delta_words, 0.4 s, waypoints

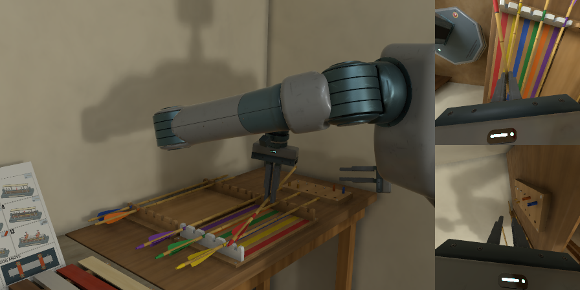R 466 485 1588, -90 12 42, -4 93 -35, 24. L 159 465 1277, -7 100 5, -92 -9 38, 7. Base. Camera 581, 0 23 97, 100 0 0

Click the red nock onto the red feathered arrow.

R left 1 tipnear 1 L right 2 down 64 near 46 cw 19 tipleft 3 close 7 B500499500
